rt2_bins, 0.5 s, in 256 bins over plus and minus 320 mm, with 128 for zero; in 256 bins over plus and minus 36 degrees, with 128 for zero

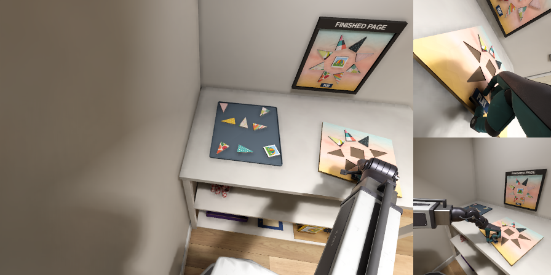R 658 -165 12, -1 -34 -94, 100 6 -3, 9, tips 18 27 104, 18 68 105, 7 34 78, -8 29 70, -18 30 62. Base. Camera 20 207 770, 55 29 -78, 48 -88 0

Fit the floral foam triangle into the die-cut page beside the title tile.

0 127 130 128 128 128 128 223 128 128 128 128 128 128 128 129 131 128 129 130 128 128 130 128 128 128
